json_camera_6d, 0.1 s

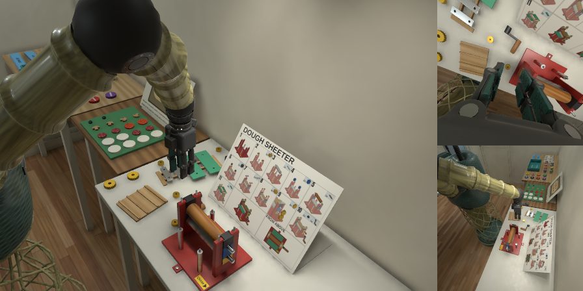R -113 67 1086, -3 82 58, 73 41 -55, 35. Base. Camera 913, 3 -82 -58
{"arm": {"position": [-0.113, 0.067, 1.086], "rotation": [0.688, -0.402, 0.605, 0.725, 0.415, -0.549], "gripper": 0.035}, "base": [0.000, 0.000, 0.000]}

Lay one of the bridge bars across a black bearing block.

{"arm": {"position": [-0.131, 0.057, 1.135], "rotation": [0.469, -0.494, 0.732, 0.883, 0.298, -0.363], "gripper": 0.040}, "base": [0.000, 0.000, -0.001]}
